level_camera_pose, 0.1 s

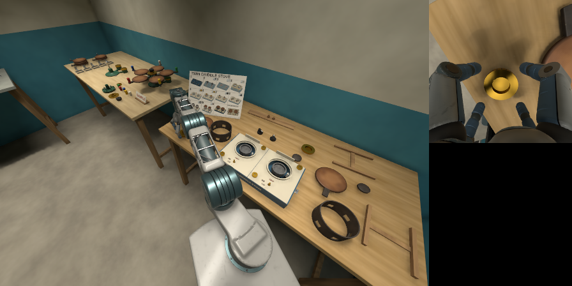R -203 676 728, -1 100 2, 95 1 -30, 104, tips 0 -61 157, 62 0 158, 0 62 158, -61 0 157. Base. Head -19 48. Camera 716, 0 74 67, 100 0 0
R449669432499600502595501470104t500500500i500500500m500500500r500500500 B500500500 E500500

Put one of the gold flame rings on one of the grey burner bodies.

R450672432499600501595501469081t500513500i487500500m500488500r513500500
